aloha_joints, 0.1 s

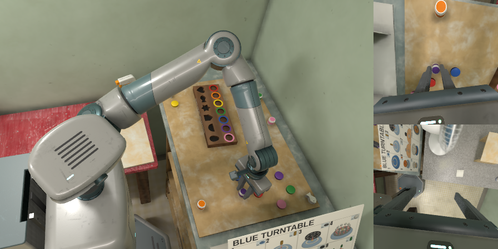R joints 14 134 11 97 138 -106 13, 344 -496 1340, 0 0 -100, 0 -100 0, 128. L joints 116 13 -127 109 -72 55 -82, 535 36 904, 0 0 -100, -28 96 0, 29. Torso joints 667. Base. Camera 167 -302 1888, 19 56 -81, 97 -24 6
[2.024, 0.230, -2.220, 1.899, -1.256, 0.953, -1.436, 0.22, 0.248, 2.334, 0.188, 1.698, 2.408, -1.858, 0.231, 1.00, 0.667, 0.000, 0.000, 0.000]

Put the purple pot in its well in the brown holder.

[2.035, 0.241, -2.219, 1.906, -1.246, 0.960, -1.429, 0.19, 0.248, 2.334, 0.188, 1.698, 2.408, -1.858, 0.231, 1.00, 0.667, 0.000, 0.000, 0.000]
